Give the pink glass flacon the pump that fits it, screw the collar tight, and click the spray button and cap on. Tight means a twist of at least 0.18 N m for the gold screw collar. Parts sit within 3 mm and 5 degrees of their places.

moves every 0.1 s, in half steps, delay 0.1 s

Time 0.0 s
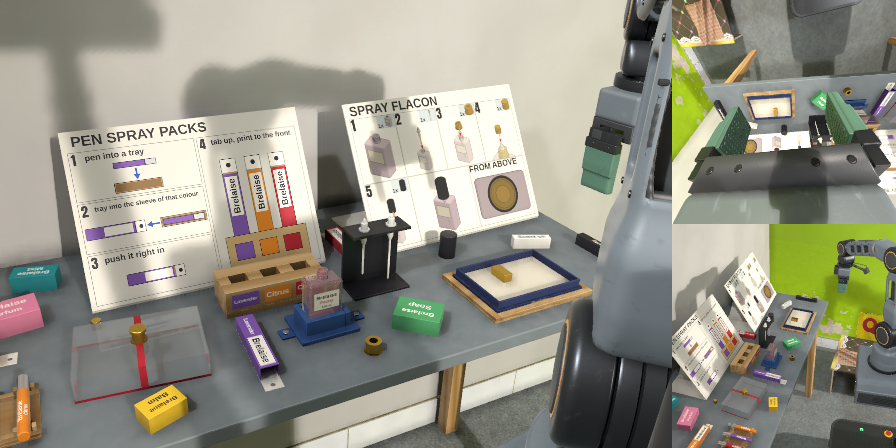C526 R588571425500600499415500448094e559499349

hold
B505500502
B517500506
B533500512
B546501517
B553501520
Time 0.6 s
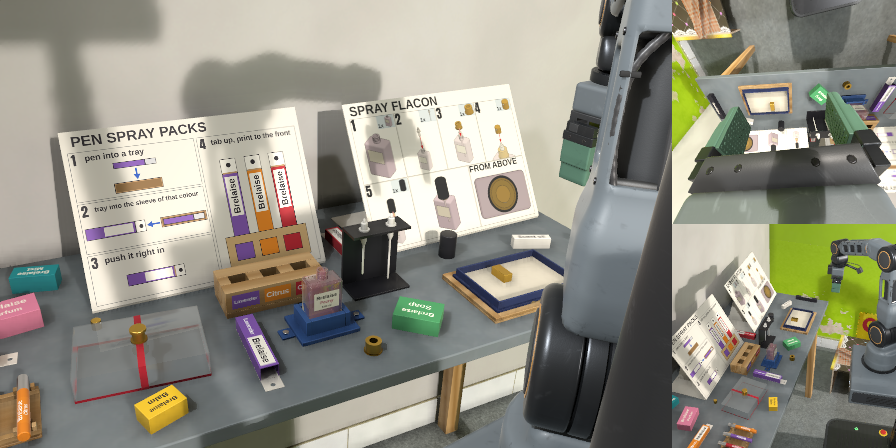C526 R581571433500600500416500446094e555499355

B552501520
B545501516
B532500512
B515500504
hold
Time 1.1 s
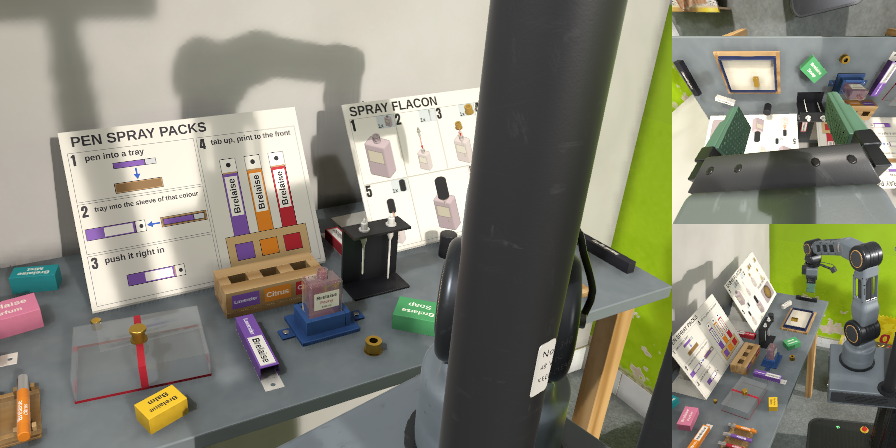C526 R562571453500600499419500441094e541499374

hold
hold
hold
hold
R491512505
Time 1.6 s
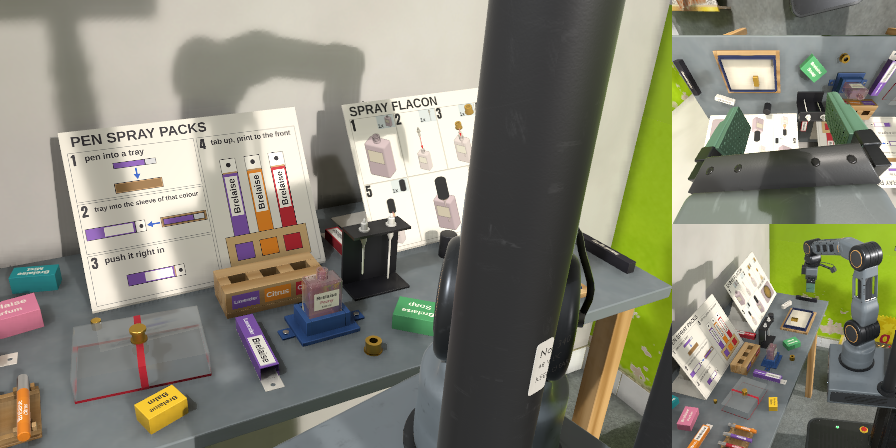C526 R562571453500600499419500441094e540499375

R478528513500498500500
R458554524500494500500
R442574533500492500500
R433588540502490501500
R433588540502492501500
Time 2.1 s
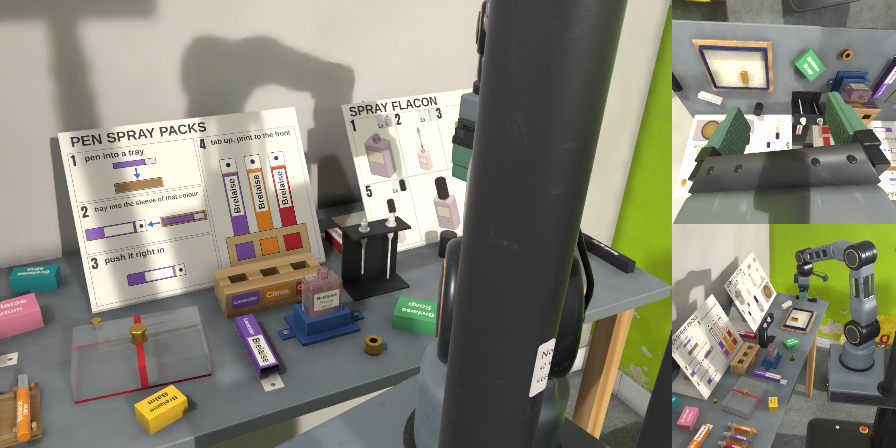C526 R555581457500600499421500438094e540500381

R444570532502494501500
R462550521502494501500
R480526512
R491510505
hold
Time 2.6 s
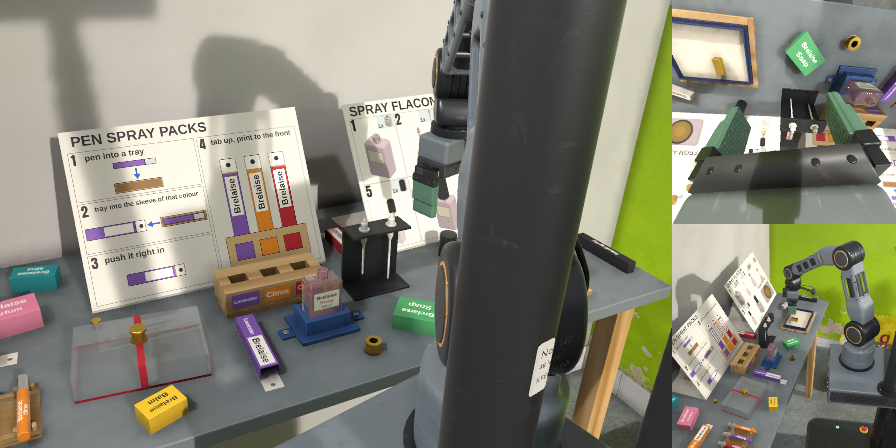C526 R543597464500600500425500434094e539503392

hold
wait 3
R484498507500502500460
R466496517500506500460
R436506533500516500460
R411520547500526500500
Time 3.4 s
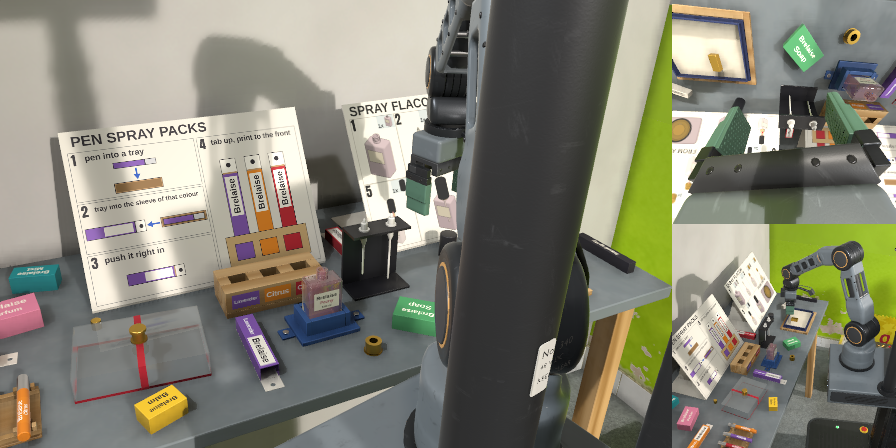C526 R539597466500600501424500435094e538504394

R397532554500532500500
R396538552499532502460
R420538539499522502462
R447532526502512501500
R475520514502506501500
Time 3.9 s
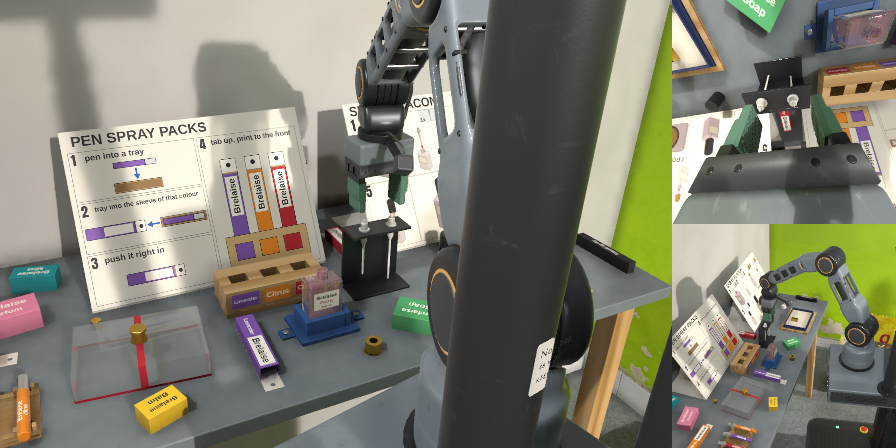C526 R515605478500600499410500455058e529511407

R491508505
hold
hold
hold
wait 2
R500516500500500500488
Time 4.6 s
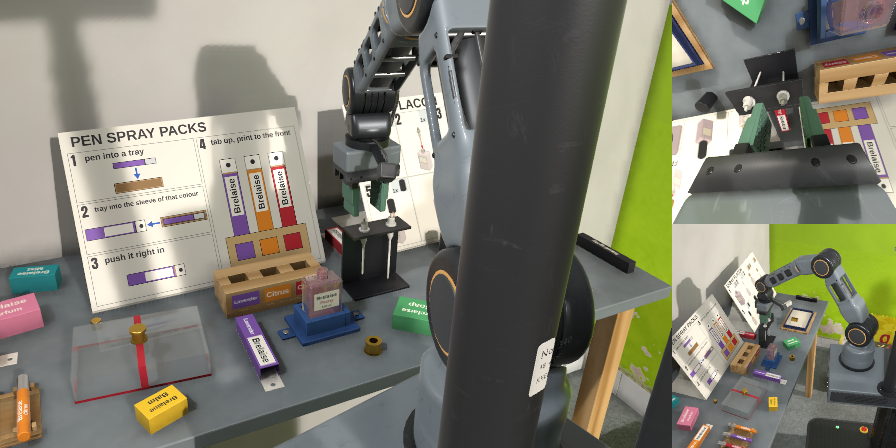C526 R512607480500600500409500458038e527513410

R499532502
R501542503
R501536503
R499522502
R499508502
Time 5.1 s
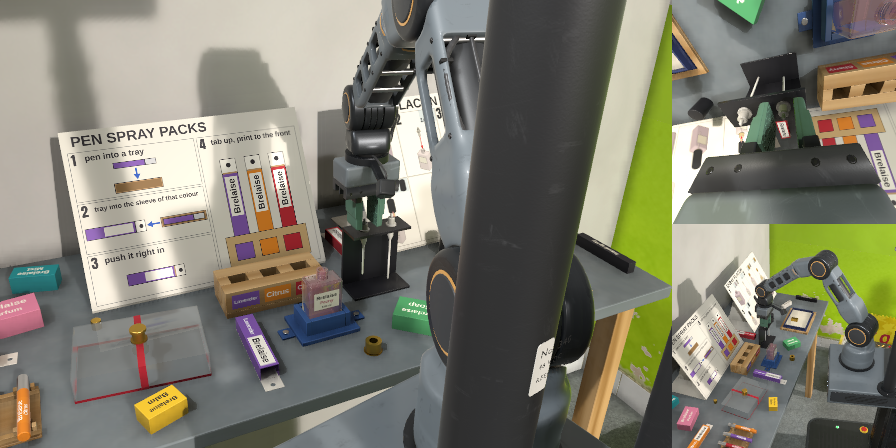C526 R512615480500600500409500458026e527516413

hold
R500500500500500500474
hold
hold
hold
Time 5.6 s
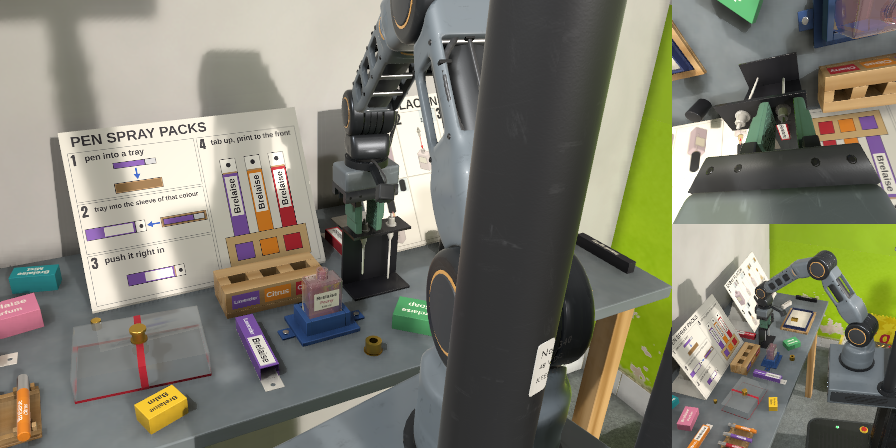C526 R512616480500600500409500458023e526516414

hold
hold
hold
hold
R500486500
R500468500
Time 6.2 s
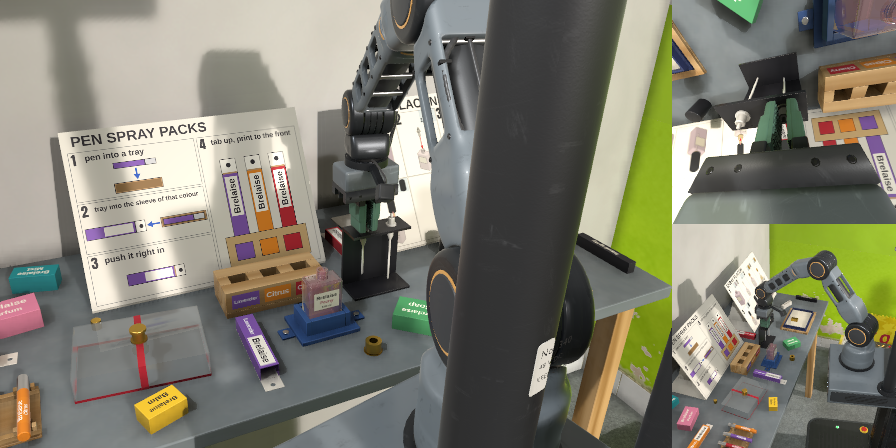C526 R512616480500600500409500458011e526516414

R500440500
R500418500
R501414498
R500424496
R488448482
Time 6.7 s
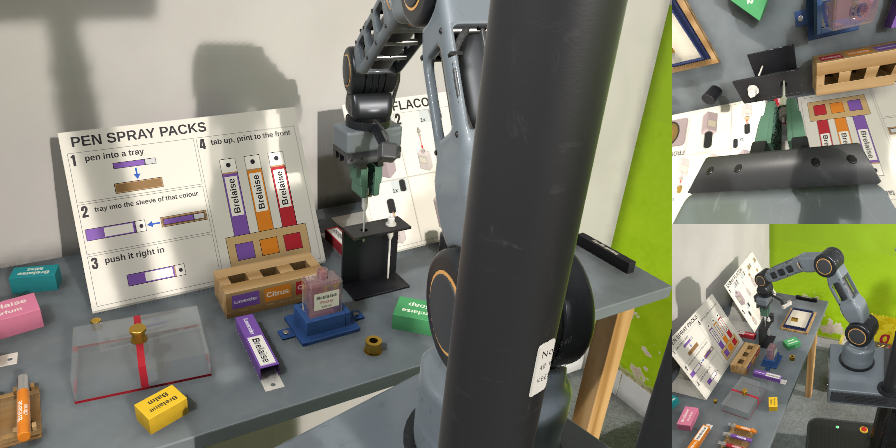C526 R512598480500600500409500458011e528511407

R474470462
R457486434
R447494415
R443502409
R446510414
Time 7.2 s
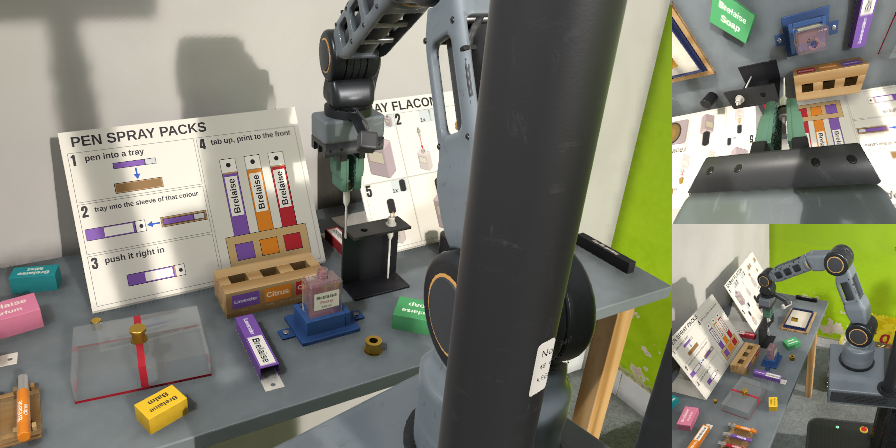C526 R503592465500600500409501458011e527505395

R457516434
R474516456
R488512480499500502500
R496506494
hold
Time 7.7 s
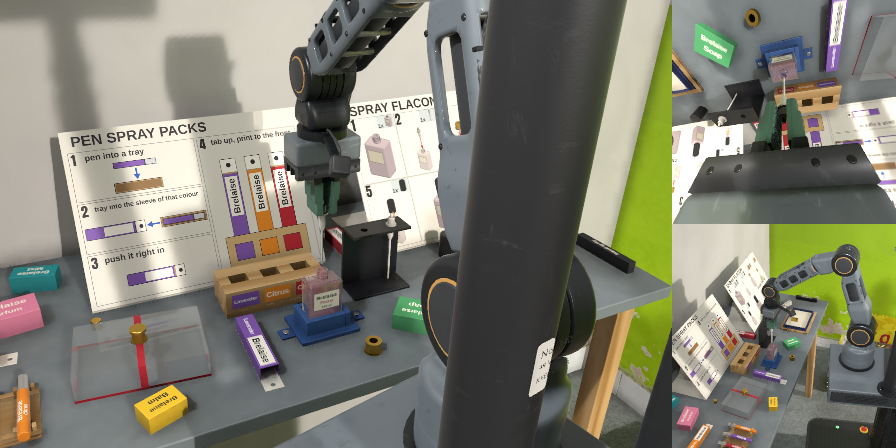C526 R495595452500600500409500458011e526502387

hold
hold
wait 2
R502512501
R504526501
R504548501
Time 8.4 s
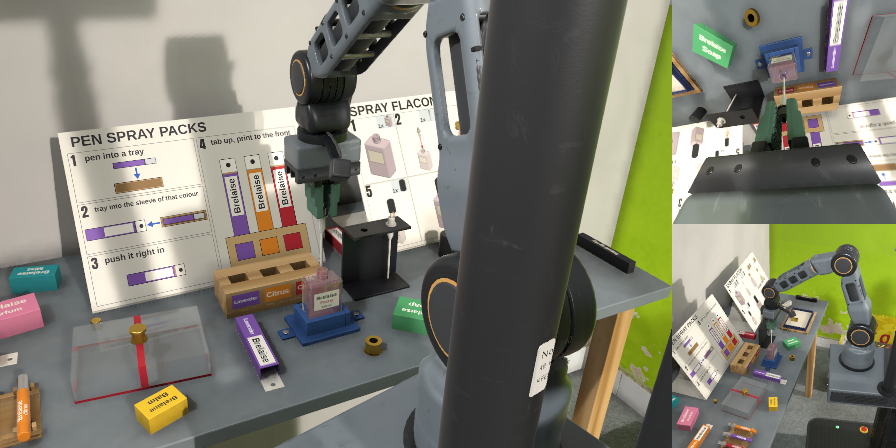C526 R495597452500600500409500458011e526502387

R502564501
R500570500
R498566499
R500554500
R500540500
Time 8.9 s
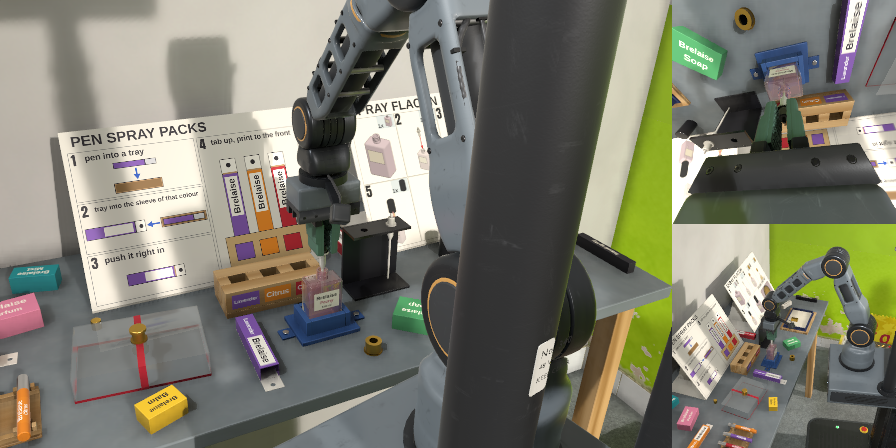C526 R495613453500600500409500458011e522506395

R500530500
R500526500
R500516500
R500506500
hold
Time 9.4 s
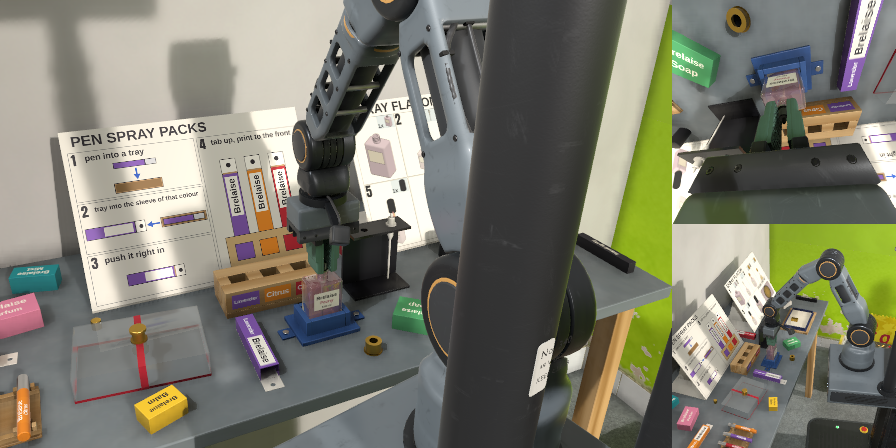C526 R495619453500600500409500458011e520509400

hold
R501504498500500500517
hold
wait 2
R500502500
hold
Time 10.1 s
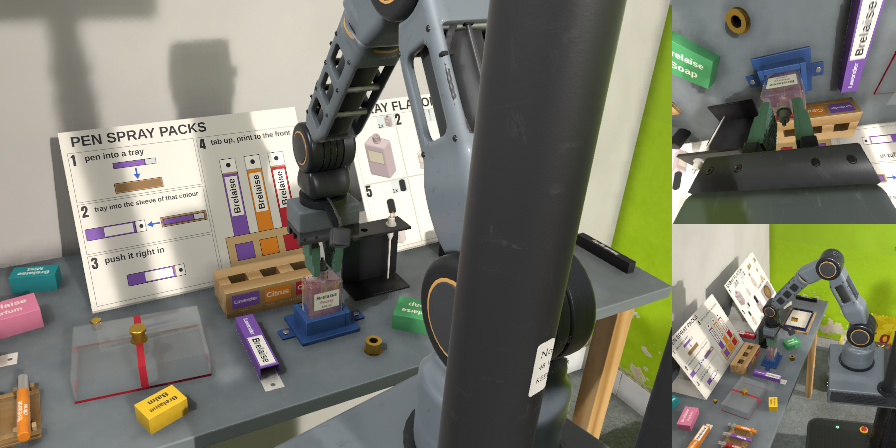C526 R495620453500600500409500458027e520509400

hold
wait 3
R503492493500500500523
R508486480500496500500
R512496447500484500500
R518514421500472500500
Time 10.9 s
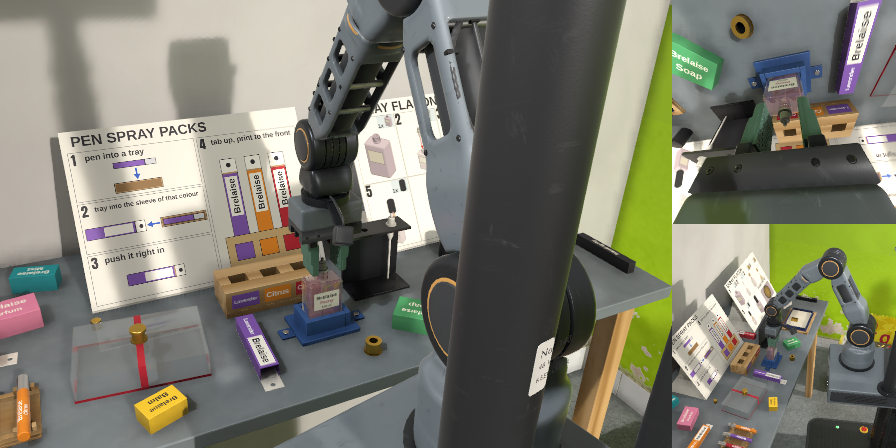C526 R497618450500600500410500456038e521507398

R533536416500464500500
R549554431500460500500
R565566472498460499500
R573568505499462497500
R558556521501474498500
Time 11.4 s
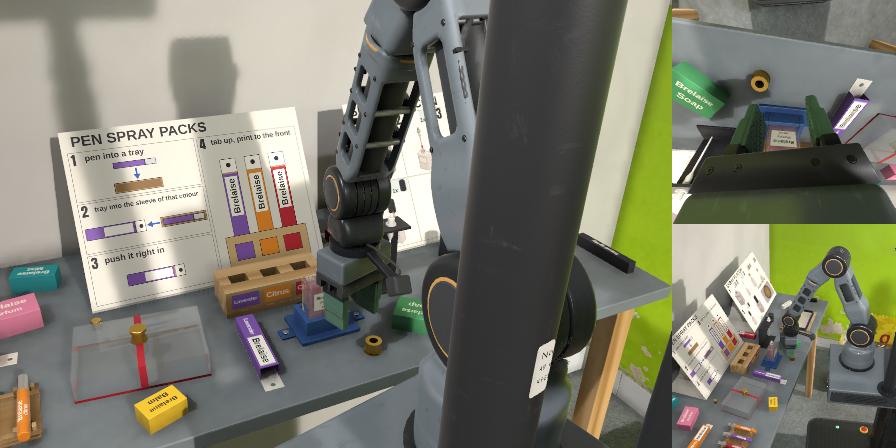C526 R506629434500600500428500431051e523506395

R536542518500488500500
R515524510500496500500
R504512506
hold
hold
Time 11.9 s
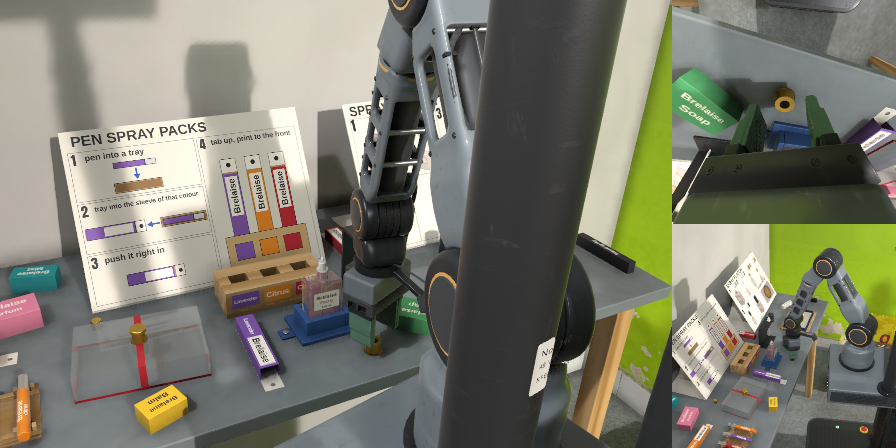C526 R515638438500600500437500422051e525511406

hold
hold
hold
R500512500500500500488
R501526498
R499534497
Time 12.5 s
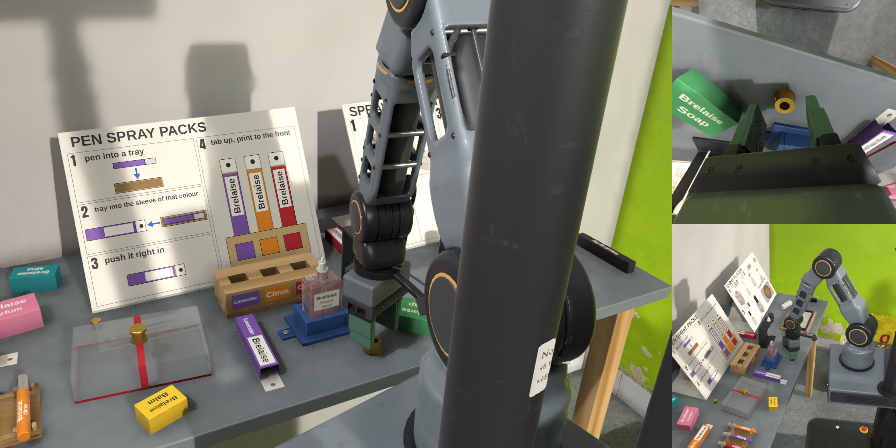C526 R515640438500600500437500422051e524512406

R498530499
R500518500
hold
R500500500
R500500500500500500461
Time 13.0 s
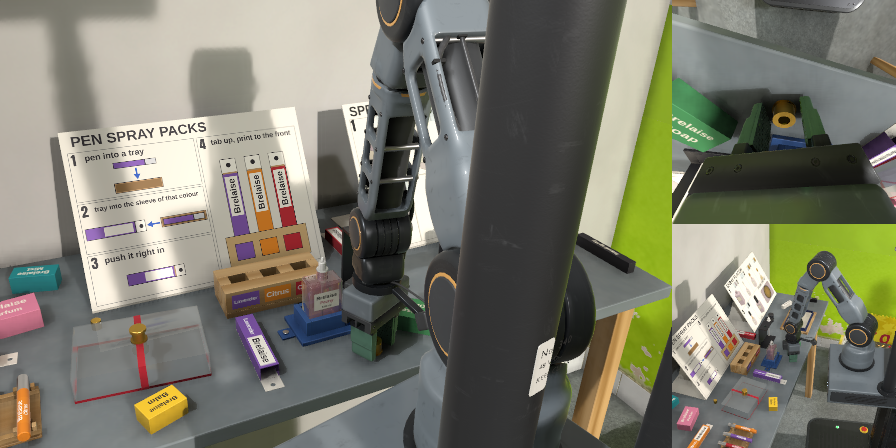C526 R515645438500600500437500422039e523515411

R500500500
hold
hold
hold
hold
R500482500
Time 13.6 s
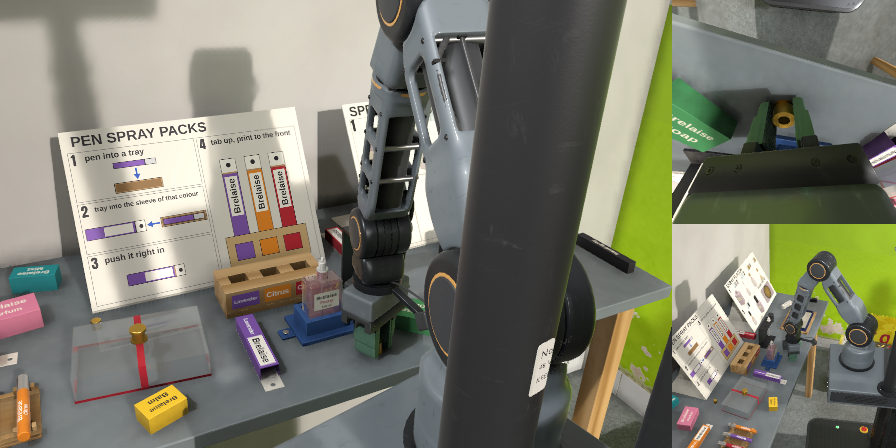C526 R515645437500600500437500422024e523515411

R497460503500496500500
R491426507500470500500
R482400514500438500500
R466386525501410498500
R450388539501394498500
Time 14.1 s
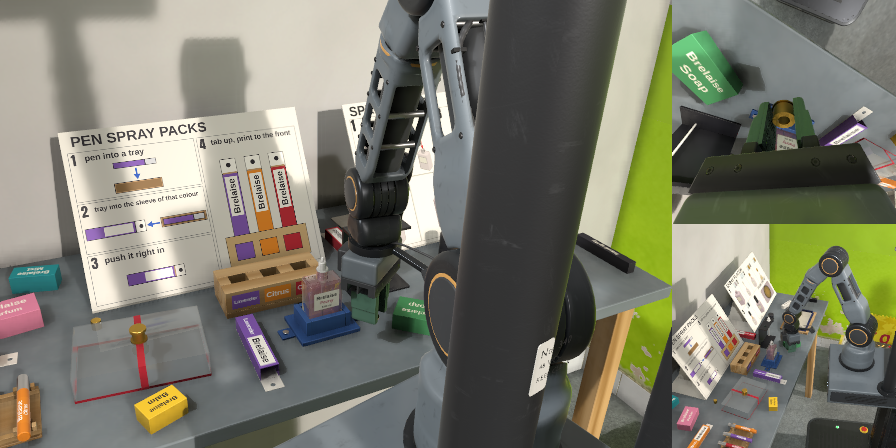C526 R512628440500600500463500407025e526507400

R435406550498392499500
R429430556498400499500
R439468547500430500500
R457500533500464500500
R479512515500488500500
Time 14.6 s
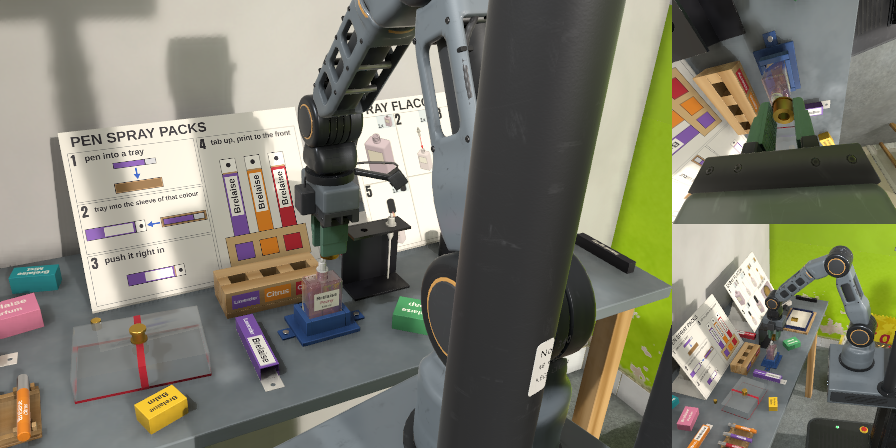C526 R497610451500600500541500409024e524505393

R493508506
hold
hold
hold
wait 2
R498504499
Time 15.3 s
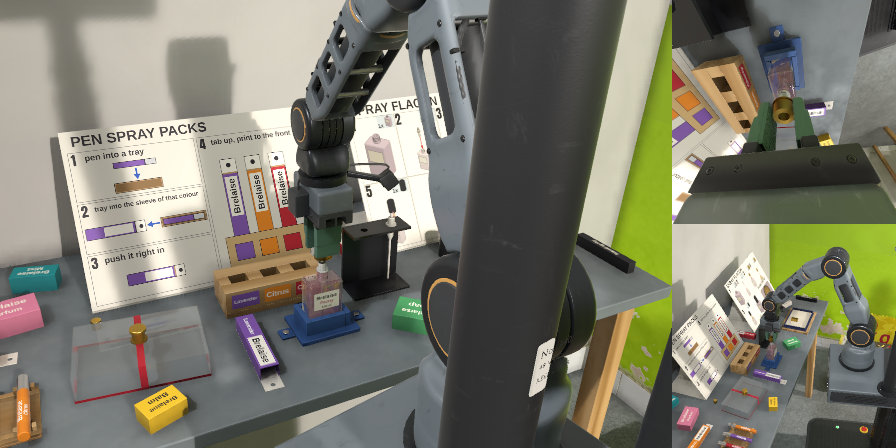C526 R495612453500600500543500410024e522506396

R496510499
R496518499502500494500
R496522499506500490500
R496520499509498482500
R494514498511500478500
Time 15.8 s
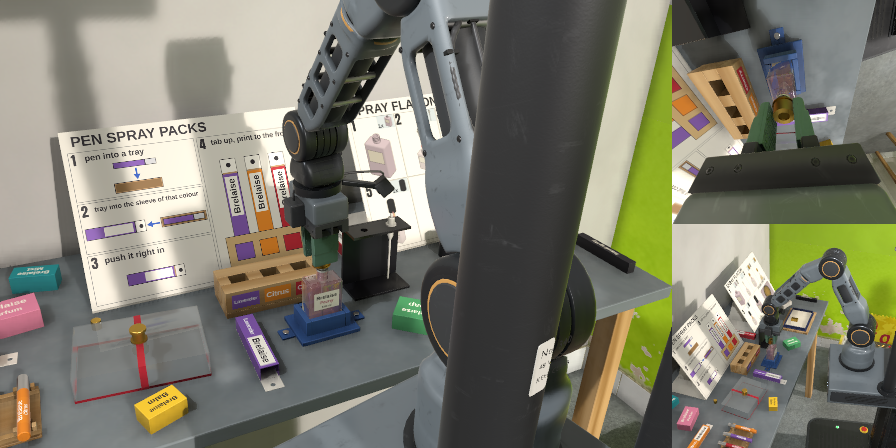C526 R495616452506600503543500410024e520507397

R496508499511500478500
R498506499509500482500
R502504501
R504504501500500500500
R506504502494500510500
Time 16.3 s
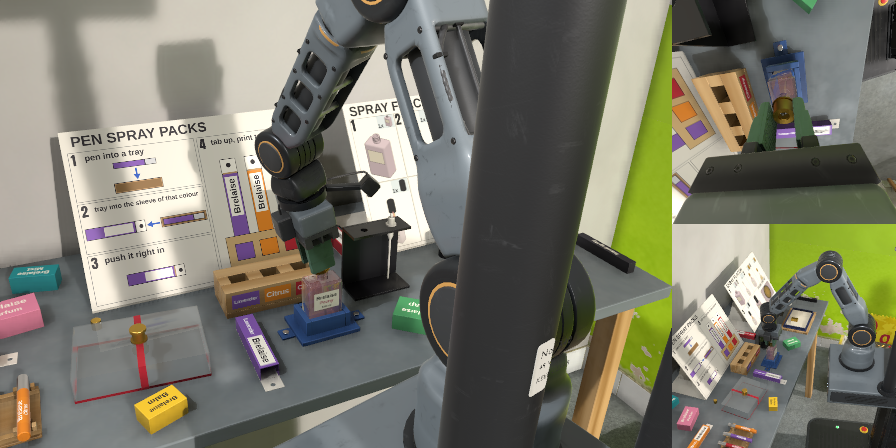C526 R494617452520597510543500410024e516509397

R506502502490500520500
R504502501487500527500
R502502501486500529500
R500504500489500522500
R500506500496500511500
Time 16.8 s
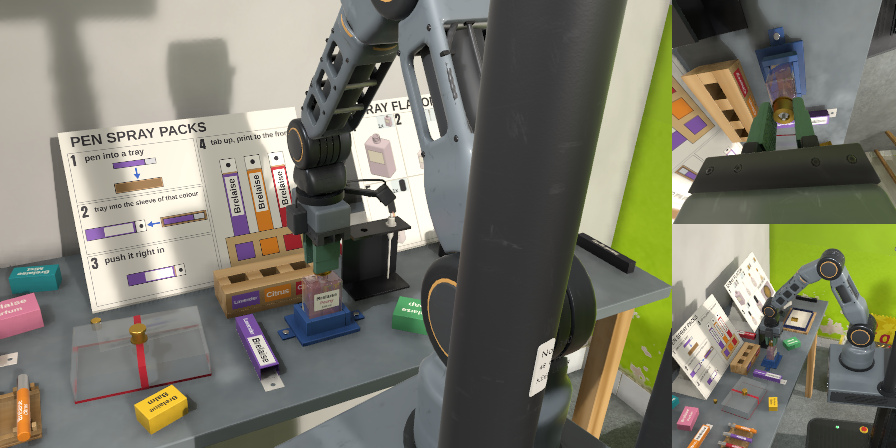C526 R495618453500600500543500410024e520508399

hold
R500502500
hold
hold
R500502500500546500500
R500502500500590500500
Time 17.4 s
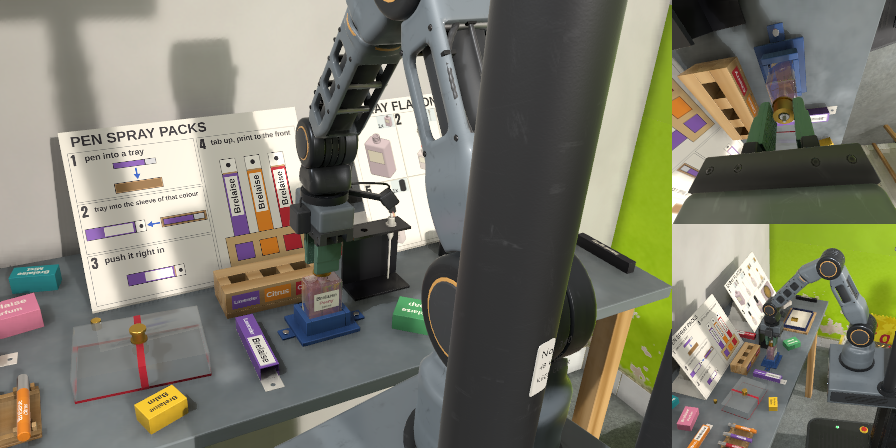C526 R495619453497600499541500409024e521508400

R501502498499612502500
R501502498499612502500
R501502498499612502500
R501502498498612499500
R501502498497614501500
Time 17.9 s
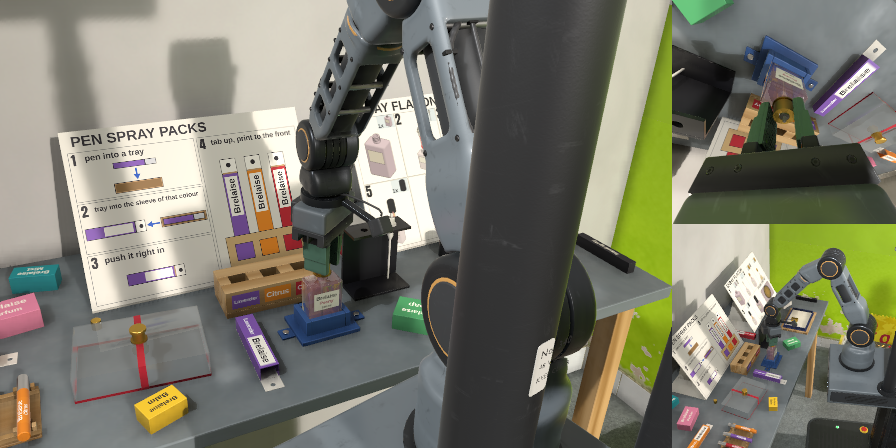C526 R495619453497600502445501416024e521508399

R501502498499612502500
R499502497499612502500
R498502499497612501500
R498502499497612501500
R498502499499612502500
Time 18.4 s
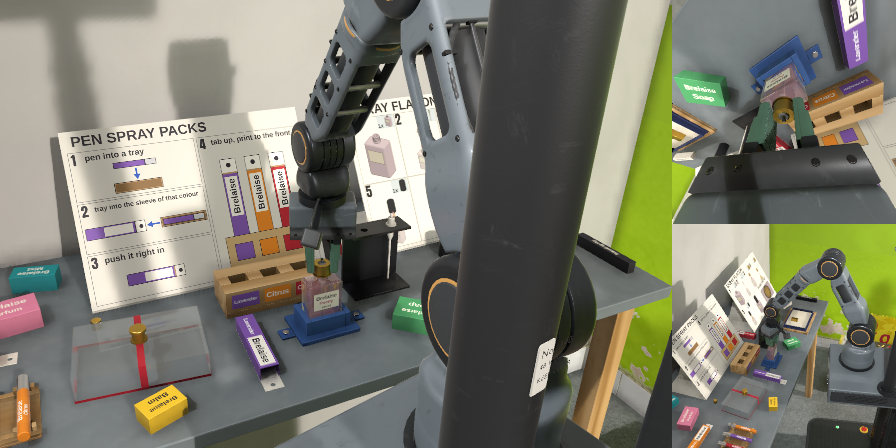C526 R495619453500600503400500493024e520508399

R499502497499612502500
R498504499499614502500
R498504499500614500500
R498504499500612500500
R498504499499612502500
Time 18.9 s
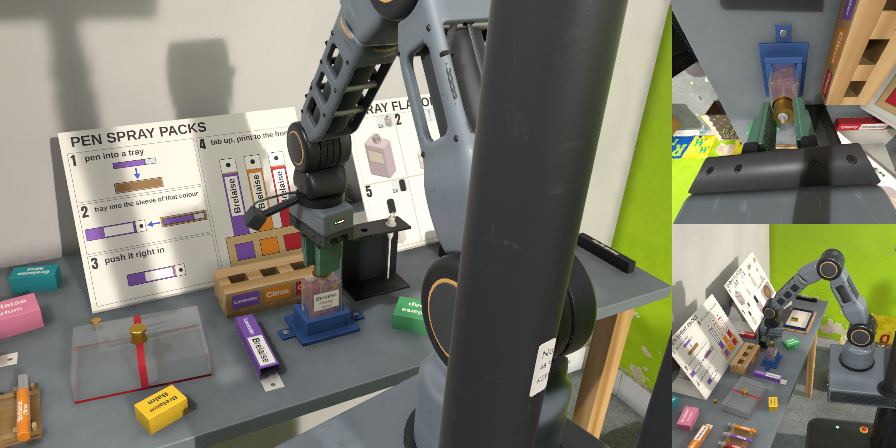C526 R495619453503600502451500587024e520508399

R498504499499612502500
R498504499499612502500
R498502499499612502500
R498502499499612502500
R498502499497606501500
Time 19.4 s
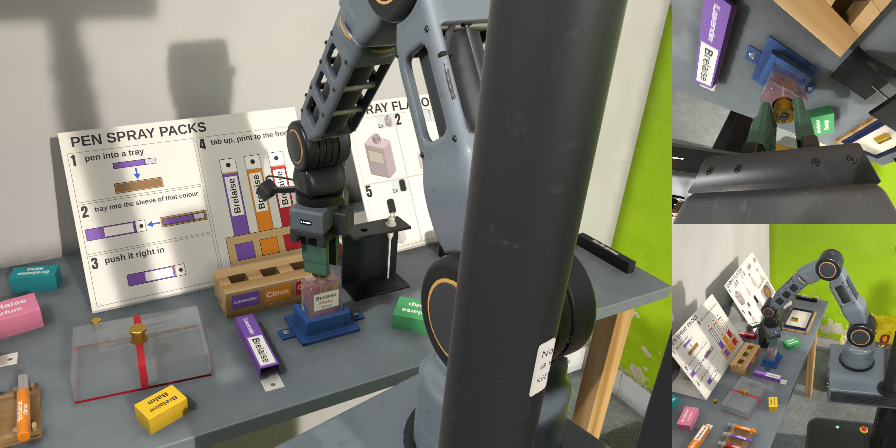C526 R495619453503600499548499588024e519509400

R500502500497568501500
R500502500500526500500
hold
R498502499500500500500
R498502499500500500515
R500502500500500500509
hold
